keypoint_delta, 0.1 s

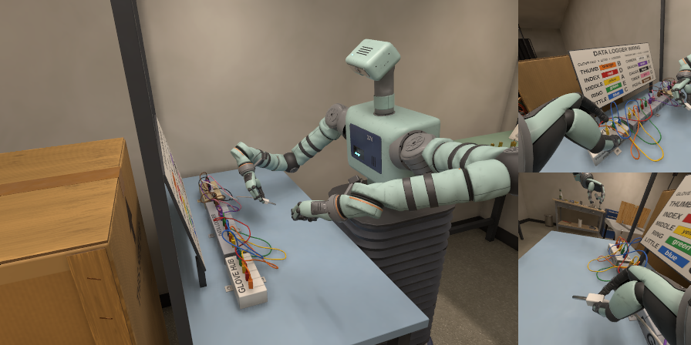R -17 612 1145, 49 86 -13, -24 0 -97, 2, tips 12 29 104, 14 50 105, 6 37 54. L 92 478 780, -19 77 61, 98 21 3, 16, tips 13 -19 105, 13 -60 105, 5 -36 62. Base. Camera 1535, -2 40 92, 100 5 0

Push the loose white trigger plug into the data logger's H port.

R498466499447524517453524525t505522491i504477489m500501498 L500500500505501500496499500t500501500i501500500m500500500 B500500500
